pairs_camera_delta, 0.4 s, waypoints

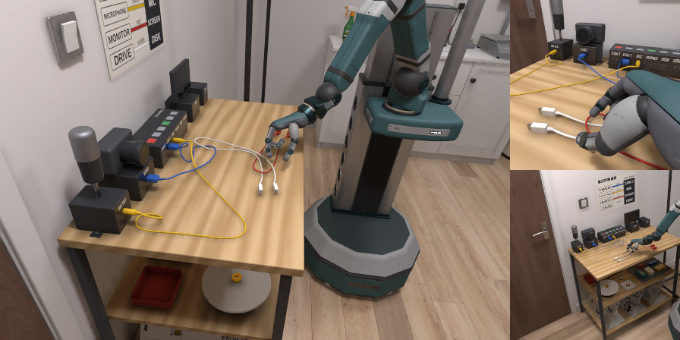R 65 -43 920, -19 97 -13, -98 -19 1, 16, tips 15 25 124, 15 69 125, 6 43 74. Base. Camera 525, 5 -83 -55

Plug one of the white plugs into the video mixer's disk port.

position x=+28 y=+35 z=-36 rotation rx=+2.5 ry=-6.3 rz=-2.8 grip=-1 thumb thumb_x=+0 thumb_y=+0 thumb_z=+0 index index_x=+0 index_y=+0 index_z=+0 middle middle_x=+0 middle_y=+0 middle_z=+0 | base forward=+0 left=+0 turn_left=+0.0
